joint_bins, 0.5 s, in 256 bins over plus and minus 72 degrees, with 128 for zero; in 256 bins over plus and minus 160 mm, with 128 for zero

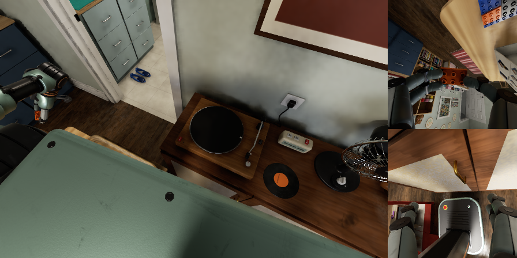R joints -42 2 81 69 -22 36, 170 -175 726, 48 34 -81, -1 -92 -39, 126, tips 0 -75 146, 12 74 147, -12 74 147. L joints -20 74 74 41 -90 41, 224 781 1047, -48 52 -71, -68 -73 -8, 34, tips 0 27 129, 12 -24 131, -12 -24 131. Torso joints 887. Base. Camera 111 26 1630, 44 17 -88, 37 -93 0

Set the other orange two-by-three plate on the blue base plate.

128 128 128 128 128 128 255 128 128 128 128 128 128 128 128 128 120 130 124 139 155 137 37 128 128 128 128 128 128 128 128 128 128 128 128 128
